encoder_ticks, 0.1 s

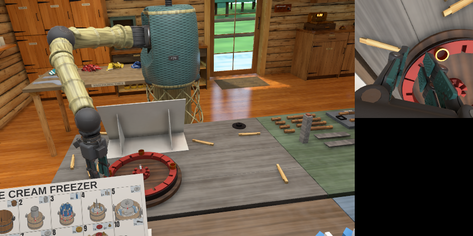R joints 102 38 47 74 -69 -59 -22, 888 -364 100, 1 0 -100, -75 66 -1, 30. Torso joints 745. Base. Camera 1705 -114 696, -90 7 -43, 10 99 -5
3208,2480,2586,2886,1265,1371,1795,30,745,0,0,2048

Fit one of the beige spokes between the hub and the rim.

3239,2554,2563,2967,1228,1384,1768,30,746,0,0,2048
